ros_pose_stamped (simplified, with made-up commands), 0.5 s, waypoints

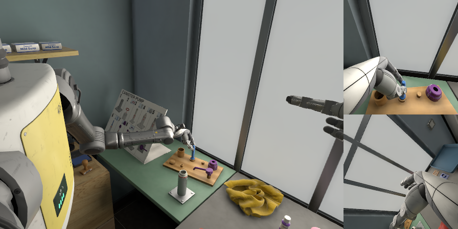R 607 -79 1451, -3 100 -9, 91 -1 -41, 104, tips 9 -10 133, 25 112 135, 7 113 135, -11 113 131. L 632 567 947, 47 -33 -82, -57 -82 0, 1, tips 16 -38 134, 18 -63 136, 7 -47 78, -11 -43 69. Base. Camera 238 -372 1598, 25 88 -41, 97 -26 4
right_pose: {position: {x: 0.6066, y: -0.0789, z: 1.4511}, orientation: {x: -0.613, y: -0.413, z: -0.357, w: 0.571}}
right_gripper: {position: 0.1037}
right_thumb: {thumb_x: 0.0088, thumb_y: -0.0100, thumb_z: 0.1331}
right_index: {index_x: 0.0249, index_y: 0.1123, index_z: 0.1349}
right_middle: {middle_x: 0.0065, middle_y: 0.1127, middle_z: 0.1353}
right_ring: {ring_x: -0.0114, ring_y: 0.1131, ring_z: 0.1313}
left_pose: {position: {x: 0.6323, y: 0.5666, z: 0.9475}, orientation: {x: 0.909, y: -0.285, z: 0.288, w: 0.092}}
left_gripper: {position: 0.0010}
left_thumb: {thumb_x: 0.0164, thumb_y: -0.0376, thumb_z: 0.1343}
left_index: {index_x: 0.0176, index_y: -0.0629, index_z: 0.1357}
left_middle: {middle_x: 0.0071, middle_y: -0.0467, middle_z: 0.0777}
left_ring: {ring_x: -0.0105, ring_y: -0.0433, ring_z: 0.0690}
base: {forward: 0.0000, left: 0.0000, turn_left: 0.000}

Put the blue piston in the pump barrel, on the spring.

right_pose: {position: {x: 0.6068, y: -0.0785, z: 1.4511}, orientation: {x: -0.613, y: -0.413, z: -0.357, w: 0.571}}
right_index: {index_x: 0.0249, index_y: 0.1122, index_z: 0.1349}
right_ring: {ring_x: -0.0114, ring_y: 0.1130, ring_z: 0.1314}
left_pose: {position: {x: 0.6143, y: 0.5354, z: 1.0070}, orientation: {x: 0.909, y: -0.288, z: 0.287, w: 0.091}}
left_gripper: {position: 0.0000}
left_thumb: {thumb_x: 0.0184, thumb_y: -0.0589, thumb_z: 0.1263}
left_index: {index_x: 0.0210, index_y: -0.0427, index_z: 0.1274}
left_middle: {middle_x: 0.0071, middle_y: -0.0468, middle_z: 0.0720}
left_ring: {ring_x: -0.0105, ring_y: -0.0443, ring_z: 0.0633}
base: {forward: -0.0004, left: -0.0001, turn_left: 0.000}
